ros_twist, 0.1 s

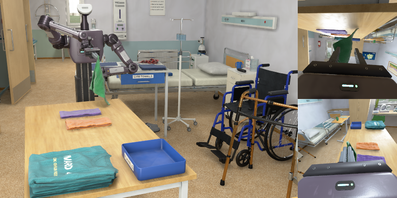R 584 -7 1189, 93 21 -31, 22 -98 0, 3. L 442 38 964, 93 -20 -31, 21 98 0, 46. Base. Camera 2888 -460 1530, -90 33 -27, 34 94 0

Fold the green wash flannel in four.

right_twist: {linear: {x: 0.000, y: 0.000, z: 0.000}, angular: {x: 0.00, y: 0.00, z: 0.00}}
right_gripper: {position: 0.000}
left_twist: {linear: {x: 0.000, y: 0.000, z: 0.000}, angular: {x: 0.00, y: 0.00, z: 0.00}}
left_gripper: {position: 0.046}
cmd_vel: {linear: {x: 0.000, y: 0.000}, angular: {z: 0.00}}
